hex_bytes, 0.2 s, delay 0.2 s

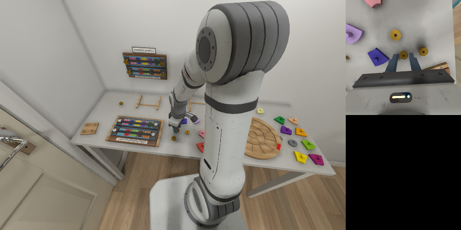R 25 596 419, 0 100 1, -47 1 -88, 33. Base. Camera 1444, 0 75 66, 100 0 0

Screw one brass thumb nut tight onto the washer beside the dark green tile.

8037FF837800800800D6B800800800
